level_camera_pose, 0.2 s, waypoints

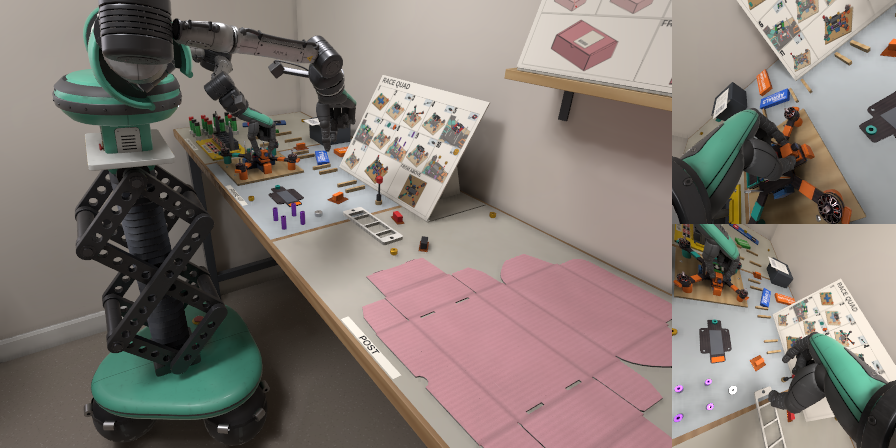R -15 308 988, 1 100 0, 22 -1 98, 32, tips 15 14 124, 15 79 126, 6 43 74, -10 40 66, -22 39 60. L -214 423 1258, 0 100 0, -86 0 -51, 7, tips 16 -31 124, 16 -60 126, 6 -45 63, -10 -43 56, -22 -41 51. Base. Camera 494, 0 47 88, 100 1 0
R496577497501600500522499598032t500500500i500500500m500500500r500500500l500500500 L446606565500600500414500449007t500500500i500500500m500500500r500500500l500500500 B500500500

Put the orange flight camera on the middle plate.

Rl501500500 L446607565500600500413500451000t501490497i502510497r500500499l501501501
